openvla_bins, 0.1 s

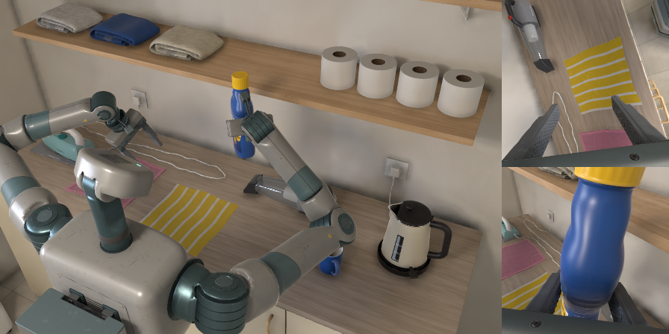R -28 -137 1609, -18 -12 98, 97 -17 16, 59. L -340 -43 1717, 36 53 77, -56 78 -27, 89. Camera 1402, -4 -78 -63

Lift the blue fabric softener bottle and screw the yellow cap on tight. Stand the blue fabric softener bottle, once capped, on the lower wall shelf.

129 112 117 128 128 129 98 128 128 128 125 124 112 178
